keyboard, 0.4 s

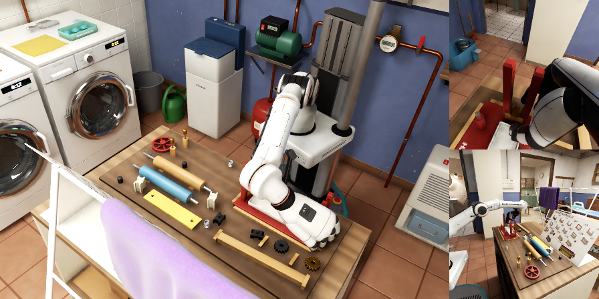R 286 839 663, 25 90 35, 80 1 -60, 27, tips 21 32 177, 22 101 178, 9 61 104, -14 58 92, -30 56 83. Base. Camera 909, 2 64 77, 100 -2 0

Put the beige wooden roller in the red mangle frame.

> r12 ring 0 -1 0 little 1 -1 1
